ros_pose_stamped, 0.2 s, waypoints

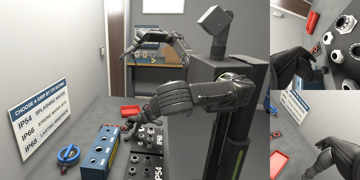R 447 -353 314, 0 0 -100, 100 0 0, 81, tips 13 -10 103, 18 89 104, 3 90 105, -11 90 102, -24 88 86. L 464 15 37, 48 13 -87, -26 97 0, 24, tips 13 -14 105, 13 -64 105, 5 -36 62, -8 -33 56, -18 -33 50. Base. Camera 522 782 590, -10 -92 -38, -99 10 1
right_pose: {position: {x: 0.4467, y: -0.3526, z: 0.3145}, orientation: {x: -0.707, y: -0.707, z: 0.000, w: 0.001}}
right_gripper: {position: 0.0806}
right_thumb: {thumb_x: 0.0125, thumb_y: -0.0103, thumb_z: 0.1033}
right_index: {index_x: 0.0178, index_y: 0.0890, index_z: 0.1043}
right_middle: {middle_x: 0.0033, middle_y: 0.0896, middle_z: 0.1053}
right_ring: {ring_x: -0.0105, ring_y: 0.0899, ring_z: 0.1022}
right_little: {little_x: -0.0237, little_y: 0.0878, little_z: 0.0858}
left_pose: {position: {x: 0.4635, y: 0.0146, z: 0.0375}, orientation: {x: -0.125, y: 0.958, z: 0.035, w: 0.256}}
left_gripper: {position: 0.0240}
left_thumb: {thumb_x: 0.0127, thumb_y: -0.0138, thumb_z: 0.1045}
left_index: {index_x: 0.0126, index_y: -0.0644, index_z: 0.1053}
left_middle: {middle_x: 0.0052, middle_y: -0.0364, middle_z: 0.0624}
left_ring: {ring_x: -0.0083, ring_y: -0.0335, ring_z: 0.0555}
left_little: {little_x: -0.0175, little_y: -0.0332, little_z: 0.0499}
base: {forward: 0.0000, left: 0.0000, turn_left: 0.000}

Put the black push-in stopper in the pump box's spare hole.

right_pose: {position: {x: 0.4466, y: -0.3525, z: 0.3145}, orientation: {x: -0.707, y: -0.707, z: 0.001, w: 0.001}}
left_pose: {position: {x: 0.4654, y: 0.0152, z: 0.0345}, orientation: {x: -0.125, y: 0.958, z: 0.035, w: 0.256}}
left_gripper: {position: 0.0238}
left_thumb: {thumb_x: 0.0130, thumb_y: -0.0136, thumb_z: 0.1047}
left_index: {index_x: 0.0130, index_y: -0.0646, index_z: 0.1054}
left_middle: {middle_x: 0.0050, middle_y: -0.0364, middle_z: 0.0630}
left_ring: {ring_x: -0.0076, ring_y: -0.0335, ring_z: 0.0556}
left_little: {little_x: -0.0172, little_y: -0.0332, little_z: 0.0500}
base: {forward: -0.0002, left: 0.0002, turn_left: 0.000}
